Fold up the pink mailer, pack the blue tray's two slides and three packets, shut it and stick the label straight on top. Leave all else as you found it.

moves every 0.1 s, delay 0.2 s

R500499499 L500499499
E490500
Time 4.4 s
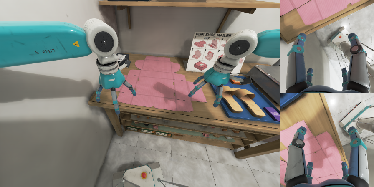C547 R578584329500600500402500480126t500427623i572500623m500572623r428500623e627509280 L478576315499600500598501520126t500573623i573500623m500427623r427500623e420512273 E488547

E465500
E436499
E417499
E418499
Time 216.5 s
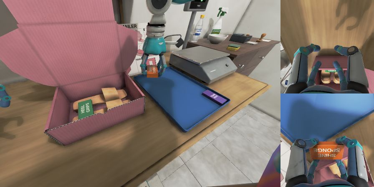C541 R512550342501600500427501432060t500463623i537500623m500537623r463500623e583476335 L412548285500600500405500531053t500533623i533500623m500467623r467500623e382452234 E471541

R454499478499489501500e455504501
R453500478500489500500
R453500478501489500500
R452499479501489501500i482499495r518499495
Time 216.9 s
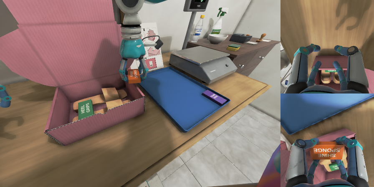C541 R493550332500600499440500420060t500463623i537500623m500537623r463500623e565477336 L412548285500600499405500531053t500533623i533500623m500467623r467500623e382451234 E471541

R453500479500489501500i482499495r518499495
R454500479500489500500i482499495r518499495
R453500478500489500500i482499495r518499495
R453500478500489501500i482499495r518499495e454502478
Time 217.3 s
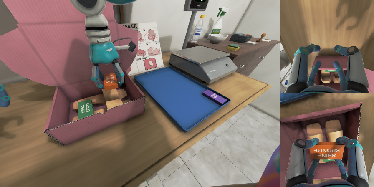C541 R472551323500600500454500411060t500463623i537500623m500537623r463500623e545480332 L412547285500600500405500531053t500533623i533500623m500467623r467500623e382452234 E471541

R455505479500491501500i482499495r518499495
R460509480501494500500i482498495r518498495
R475507487501497500500i482498495r518498495
R492501495i482498495r518498495
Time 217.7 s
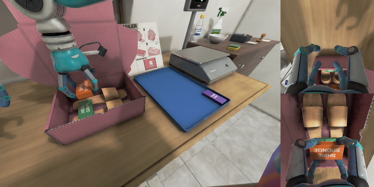C541 R452553314501600499467500405060t500463623i537500623m500537623r463500623e525483323 L412547285500600500405500531053t500533623i533500623m500467623r467500623e382452234 E471541

R500499500500500501500i482498495r518498495
Ri482498495r518498495
Ri482498495r518498495
R501502499i482498495r518498495
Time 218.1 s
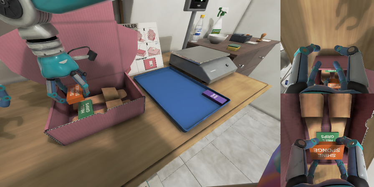C541 R448554312500600500469500405060t500463623i537500623m500537623r463500623e518484317 L412547285500600499405500531053t500533623i533500623m500467623r467500623e382452234 E471541

R502521500i482498495r518498495
R501540501i482498495r518498495
R500535500i482498495r518498495
R501519499t500509498i486498497m500486497r514498497
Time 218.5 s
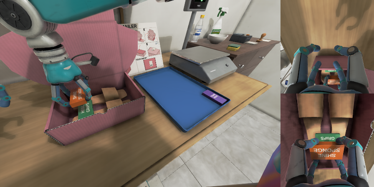C541 R448561312500600500469500405060t500463623i537500623m500537623r463500623e518487317 L412547285500600500405500531053t500533623i533500623m500467623r467500623e382452234 E471541

R501507499t500503499i495499499m500495499r505499499
Rt500499500i501500500m500501500r499500500
Rt500498500i502500500m500502500r498500500
Rt500497500i503500500m500503500r497500500
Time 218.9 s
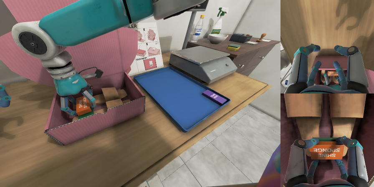C541 R448569312500600500469500405062t500462623i538500623m500538623r462500623e517493314 L412547285500600500405500531053t500533623i533500623m500467623r467500623e382452234 E471541

Rt500496500i504500500m500504500r496500500
Rt500493500i507500500m500507500r493500500
hold
Rt500497500i503500500m500504500r497500500
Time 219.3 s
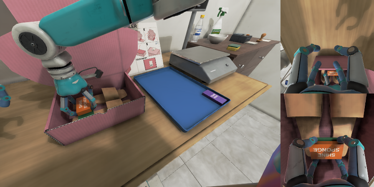C541 R448569312500600500469500405070t500458623i542500623m500541623r458500623e517493314 L412547285500600500405500531053t500533623i533500623m500467623r467500623e382452234 E471541

Rm500501500
hold
hold
hold
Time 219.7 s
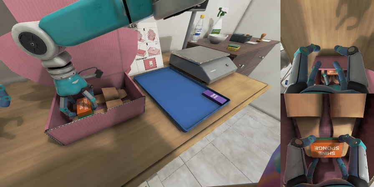C541 R448569312500600500469500405078t500454623i546500623m500546623r454500623e517493314 L412547285500600500405500531053t500533623i533500623m500467623r467500623e382452234 E471541

Re503511498
Re505520496
R500499499e505523493
Re504521492
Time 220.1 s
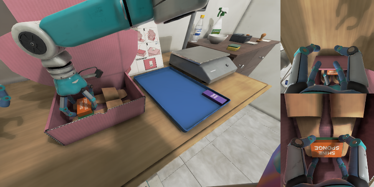C541 R448569312500600500469500405078t500454623i546500623m500546623r454500623e518495313 L412547285500600500405500531053t500533623i533500623m500467623r467500623e383452234 E471541

Re504520491
R500498500e503520489
Re502519488
hold
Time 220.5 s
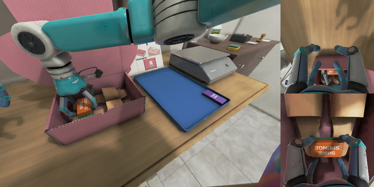C541 R448569312500600500469500405078t500454623i546500623m500546623r454500623e520504310 L412547285500600500405500531053t500533623i533500623m500467623r467500623e382452234 E471541

hold
R500495500
R501477499
R503459499
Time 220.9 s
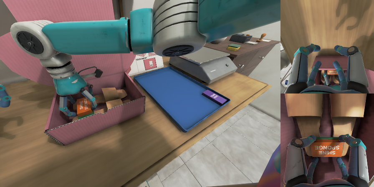C541 R448569313501600500469500405078t500454623i546500623m500546623r454500623e520509307 L412548285500600499405500531053t500533623i533500623m500467623r467500623e383452234 E471541

R511458501500503500500
R522468503500508500500
R536482506500513500500
R547493507500516500500e543512520
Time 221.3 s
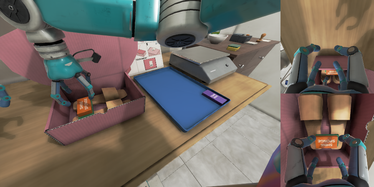C541 R451555313500600500466500406078t500454623i546500623m500546623r454500623e523505312 L412548285500600500405500531053t500533623i533500623m500467623r467500623e383452234 E471541

R552497508500517500500e549503524
R553498508500517499500e551497523
R552498508499517499500e550495519
R552498507499518500500e551495515
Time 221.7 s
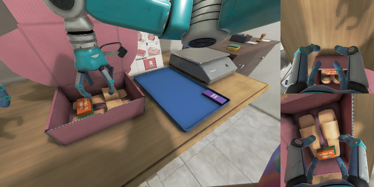C541 R471551317500600501445500417078t500454623i546500623m500546623r454500623e540508321 L412548285500600500405500531053t500533623i533500623m500467623r467500623e382452234 E471541

R552498507500518500500e551497509
R552498507500517499500
R552498508499517499500
R552498508499518500500
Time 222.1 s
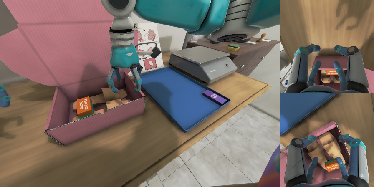C541 R493551320500600501425500434078t500454623i546500623m500546623r454500623e562507328 L412548285500600500405500531053t500533623i533500623m500467623r467500623e382452234 E471541

R551498508500518500500
R551498508500517499500
R551497508500517499500
R551497508500517500500
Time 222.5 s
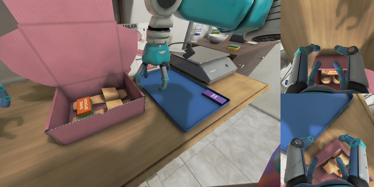C541 R516551324500600500410500456078t500454623i546500623m500546623r454500623e585506326 L412548285500600499405500531053t500533623i533500623m500467623r467500623e382452234 E471541

R551498508500517500500
R551498508500518500500
R552498508500518500500
R551498508500517500500e542477473
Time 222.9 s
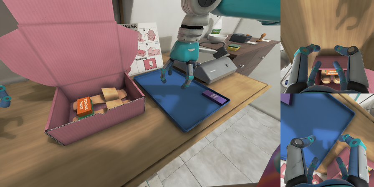C541 R538550328500600500402500481078t500454623i546500623m500546623r454500623e607500320 L412548285500600499405500531053t500533623i533500623m500467623r467500623e382452234 E471541

R551499508500517500500e538475471
R551501507500517499500t500497500i503500500m500503500r497500500
R548507507500515499500
R545514507500511500500r497500500
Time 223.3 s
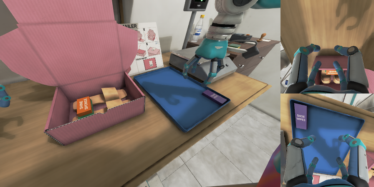C541 R560550332500600500400500507078t500454623i546500623m500546623r454500623e626489308 L412547285500600499405500531053t500533623i533500623m500467623r467500623e382452234 E471541

R542523506500506500500
R538529505
R537534504
R534532503
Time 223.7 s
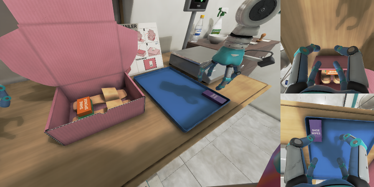C541 R579558335500600500402500521084t500451623i548500623m500549623r451500623e635477299 L412548285500600500405500531053t500533623i533500623m500467623r467500623e382452234 E471541

R522521501
hold
hold
hold
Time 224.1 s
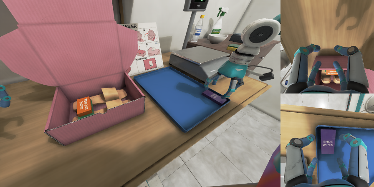C541 R591570336500600500402500521084t500451623i549500623m500549623r451500623e637479295 L412548285500600500405500531053t500533623i533500623m500467623r467500623e382452234 E471541

hold
hold
R498504500500501500500t500503500i496500500m500496500r504500500
R496509499t500508500i489500500m500489500r511500500
R495512499500501500500t500503500i496500500m500495500r504500500
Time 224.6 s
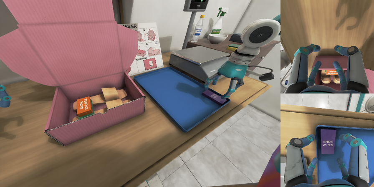C541 R591570336501600500402501521084t500451623i549500623m500549623r451500623e637479295 L412548285500600500405500531053t500533623i533500623m500467623r467500623e382452234 E471541

R495511498500502500500t500499500i501500500m500501500r499500500
R497506498t500497500
hold
hold
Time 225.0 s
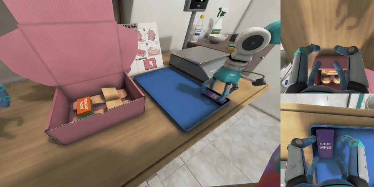C541 R588575335500600499403501523076t500454623i544500623m500544623r456500623e637485295 L412548285500600500405500531053t500533623i533500623m500467623r467500623e382452234 E471541

hold
R500503500
R500507500
R499506499
R498503498
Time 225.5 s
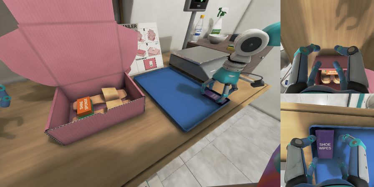C541 R588576336501600500403501523079t500454623i546500623m500546623r454500623e636486295 L412548285500600500405500531053t500533623i533500623m500467623r467500623e382452234 E471541

R497501496
R496501496
R498502498
R500503499
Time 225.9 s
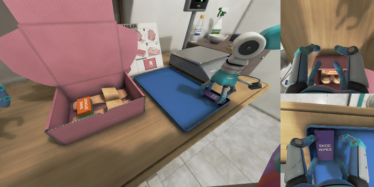C541 R587578335501600500403501523079t500453623i546500623m500546623r454500623e636488295 L412548285500600500405500531053t500533623i533500623m500467623r467500623e382452234 E471541

R501503500
R501502500
R500501500
hold
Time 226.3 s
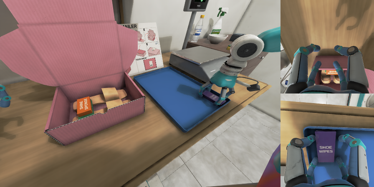C541 R587579335501600500403501523079t500453623i546500623m500546623r454500623e636490295 L412548285500600500405500531053t500533623i533500623m500467623r467500623e382452234 E471541

hold
hold
Rt500509500i491500500m500491500r509500500
Rt500512500i488500500m500488500r512500500
Rt500512500i488500500m500488500r512500500
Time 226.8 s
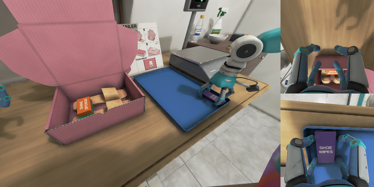C541 R587580335501600500403501523079t500453623i546500623m500546623r454500623e636490295 L412548285500600500405500531053t500533623i533500623m500467623r467500623e382452234 E471541

Rt500502500i497500500m500497500r503500500
Rt500506499i489500498m500490498r510500498
Rt500511497i481500495m500482495r518500495
Rt500513496i480500494m500480494r520500494
Rr519500495
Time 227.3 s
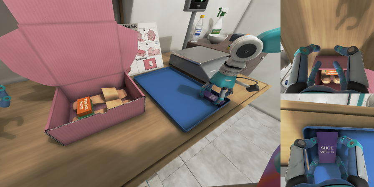C541 R587580335501600500403501523063t500462623i538500623m500538623r461500623e636490295 L412548285500600500405500531053t500533623i533500623m500467623r467500623e382452234 E471541

Rt500512497m500482495
Ri482500495
hold
R500487500
R499466500
R491457500
R477463501
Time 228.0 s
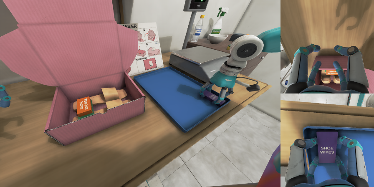C541 R587578335501600500403501523061t500463623i537500623m500537622r463500623e636489295 L412548285500600500405500531053t500533623i533500623m500467623r467500623e382452234 E471541

R464474504500501500500
R455482506
R449487506500501500500
R448488506
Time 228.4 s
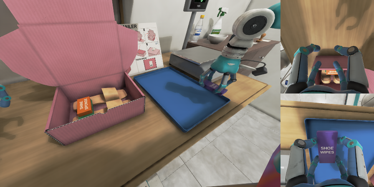C541 R578563336501600500403501524061t500463623i537500623m500537622r463500623e634483299 L412548285500600500405500531053t500533623i533500623m500467623r467500623e382452234 E471541

R448487506500501501500
R448487506
R448488505500501500500
R448488506
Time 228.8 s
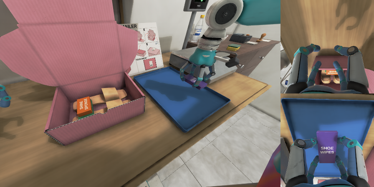C541 R556558338500600500403500525061t500463623i537500623m500537622r463500623e622497310 L412548285500600500405500531053t500533623i533500623m500467623r467500623e382452234 E471541

R448488505500501500500
R449488503
R449490500501501500500
R450492495501502500500
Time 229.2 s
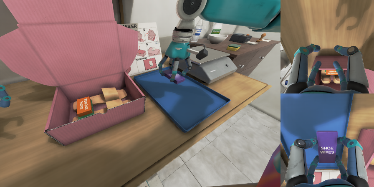C541 R533553341500600499404500527061t500463623i537500623m500537622r463500623e602505320 L412548285500600500405500531053t500533623i533500623m500467623r467500623e383452234 E471541

R450494490e454501511
R450497485e455496510
R451499481e455498506
R452499479500501501500
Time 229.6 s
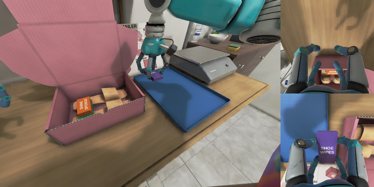C541 R511550339501600500404501529061t500463623i537500623m500537622r463500623e581507327 L412548285500600500405500531053t500533623i533500623m500467623r467500623e382452234 E471541

R451499478
R452500477
R451500477
R451500477500501500500
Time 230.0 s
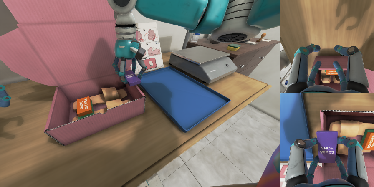C541 R489550331500600500404500529061t500463623i537500623m500537622r463500623e561507327 L412547285500600500405500531053t500533623i533500623m500467623r467500623e382452234 E471541

R451499478
R451499478
R452502477
R454508477501501501500
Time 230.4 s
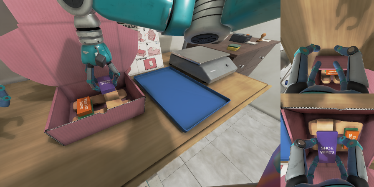C541 R468551321501600499405501530061t500463623i537500623m500537622r463500623e540506322 L412547285500600500405500531053t500533623i533500623m500467623r467500623e383452234 E471541

R465509483
R484503492
hold
hold
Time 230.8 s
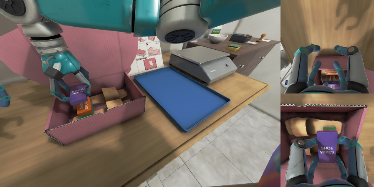C541 R449554312501600500405501531061t500463623i537500623m500537622r463500623e521503312 L412547285500600500405500531053t500533623i533500623m500467623r467500623e383452234 E471541

hold
R500515501
R501529503
R502526501
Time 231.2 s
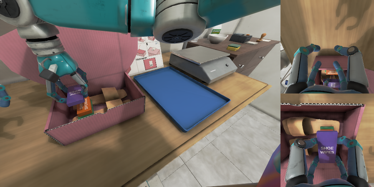C541 R448554312500600500405500531061t500463623i537500623m500537622r463500623e521503312 L412547285500600500405500531053t500533623i533500623m500467623r467500623e383452234 E471541

R501514500500500500500t500509498i486499497m500487497r514499497
Rt500503499i495500499m500495499r505500499
R500501499t500499500i501500500m500501500r499500500
R500499499t500498500i502500500m500502500r498500500
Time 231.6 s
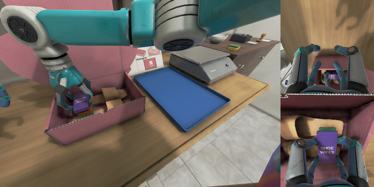C541 R448564313500600500405500531061t500463623i537500623m500537622r462500623e521507309 L412547285500600499405500531053t500533623i533500623m500467623r467500623e383452234 E471541

Rt500497500i503500500m500503500r497500500
Rt500496500i504500500m500504500r496500500
Rt500493500i507500500m500507500r494500500
Rt500495500
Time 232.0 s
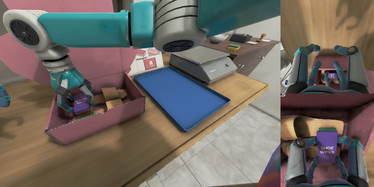C541 R448565313500600500405500531066t500460623i540500623m500540623r460500623e520507309 L412547285500600500405500531053t500533623i533500623m500467623r467500623e383452234 E471541

Ri503500500m500504500
Ri501500500
hold
hold
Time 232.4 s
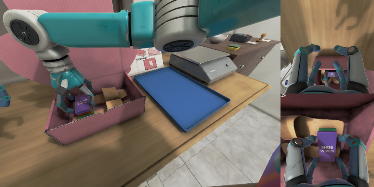C541 R448565313500600500405500531079t500454623i546500623m500546623r454500623e520507309 L412547285500600500405500531053t500533623i533500623m500467623r467500623e382452234 E471541

E508496
E532484
E562469
E585458
E588457
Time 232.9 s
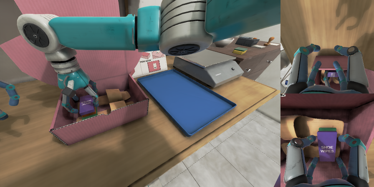C539 R454566316500600500407500538079t500454623i546500623m500546623r454500623e526508307 L416548291500600500407500538053t500533623i533500623m500467623r467500623e383452242 E475539

E569466
hold
hold
hold
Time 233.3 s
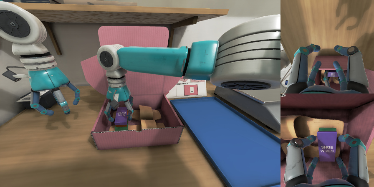C530 R485569327500600500425500567079t500454623i546500623m500546623r454500623e550511294 L441551316500600499425500567053t500533623i533500623m500467623r467500623e393455281 E495530

hold
hold
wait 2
R501477499 L504499500t500499500i497500499m500503499r503500499
R502456499501499500500t500496500i504500500m500504500r496500500 L509500500501500499500t500494499i490500498m500509498r510500498
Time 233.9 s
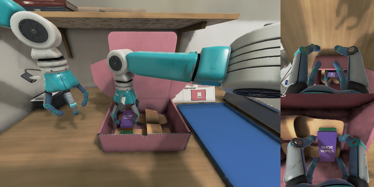C529 R489569327500600500428500569079t500454623i546500623m500546623r454500623e552511292 L444552318500600499428500569053t500533623i533500623m500467623r467500623e395456285 E497529

R508449498504493499500t500488500i513500500m500512500r487500500 L511501500t500499500i497500500m500503500r503500500
R513451496506486498500t500480500i521500500m500520500r480500500e520480513 L511501500501500499500t500493499i491500498m500509498r509500498
R517451496508482497500t500480501i523500500m500523500r477500500 L511500501502500498500t500501501i503500501m500497501r496500501
R519452496509481497500e526473513 L511500500r496500501
